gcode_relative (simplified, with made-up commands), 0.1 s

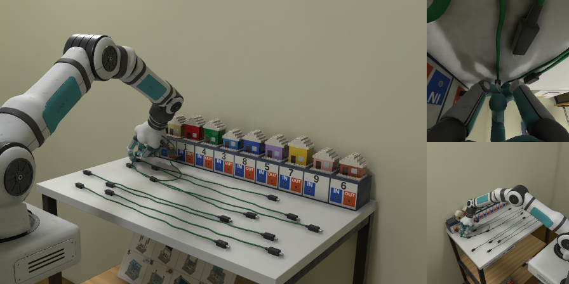R 717 326 14, 0 53 -85, -59 68 43, 20, tips 0 13 126, -13 10 110, 9 14 146, 14 -19 83, -18 -6 146. Base. Camera -357 -831 504, 76 60 -27, 62 -78 2

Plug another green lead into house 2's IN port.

G91 G1 X0.1 Y0.3 Z-0.2 A0.0 B0.0 C0.0 S19.4
M100 (middle) -6.5 -9.2 -6.9
M100 (little) 10.0 2.9 -6.5
